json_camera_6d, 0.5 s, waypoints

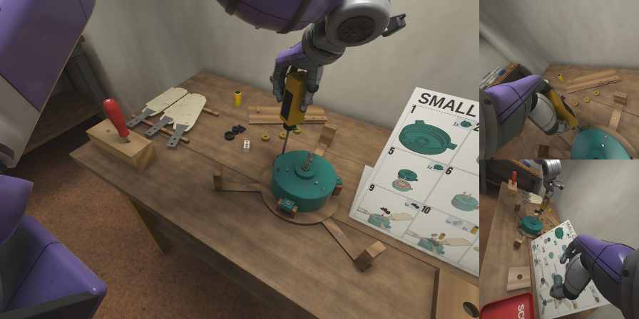R 478 75 161, 0 68 73, -34 -69 64, 16, tips 17 25 106, 17 69 108, 6 44 74, -10 40 66. L 118 -127 487, 4 67 74, 40 67 -63, 36, tips 16 -20 124, 20 -71 125, 4 -71 125, -12 -66 121. Base. Head 32 47. Camera 490, 0 -68 -73
{"right": {"position": [0.478, 0.075, 0.161], "rotation": [-0.939, 0.251, -0.234, -0.344, -0.689, 0.638], "gripper": 0.016, "thumb": [0.017, 0.025, 0.106], "index": [0.017, 0.069, 0.108], "middle": [0.006, 0.044, 0.074], "ring": [-0.010, 0.040, 0.066]}, "left": {"position": [0.118, -0.127, 0.487], "rotation": [0.914, -0.322, 0.247, 0.404, 0.667, -0.625], "gripper": 0.036, "thumb": [0.016, -0.020, 0.124], "index": [0.020, -0.071, 0.125], "middle": [0.004, -0.071, 0.125], "ring": [-0.012, -0.066, 0.121]}, "base": [0.000, 0.000, 0.000], "head": [0.564, 0.819]}

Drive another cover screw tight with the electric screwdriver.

{"right": {"position": [0.478, 0.074, 0.161], "rotation": [-0.939, 0.252, -0.234, -0.344, -0.688, 0.639], "gripper": 0.016, "thumb": [0.017, 0.025, 0.106], "index": [0.017, 0.069, 0.108], "middle": [0.006, 0.043, 0.074], "ring": [-0.010, 0.040, 0.066]}, "left": {"position": [0.120, -0.119, 0.486], "rotation": [0.809, 0.402, -0.428, -0.587, 0.587, -0.558], "gripper": 0.021, "thumb": [0.017, -0.051, 0.115], "index": [0.020, -0.053, 0.120], "middle": [0.004, -0.061, 0.122], "ring": [-0.011, -0.064, 0.121]}, "base": [0.000, 0.000, 0.000], "head": [0.563, 0.819]}
